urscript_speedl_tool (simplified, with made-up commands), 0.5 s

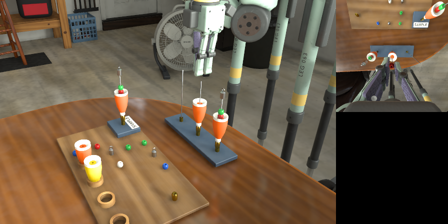R 80 282 723, -1 100 -1, -51 0 86, 12. Base. Camera 1258, 0 49 87, 100 -1 0

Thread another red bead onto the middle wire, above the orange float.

speedl(in_tool([-0.009, 0.003, 0.003, 0.00, 0.00, 0.00]), a=5)
rq_move(233)
set_base([0.000, 0.000, 0.000])
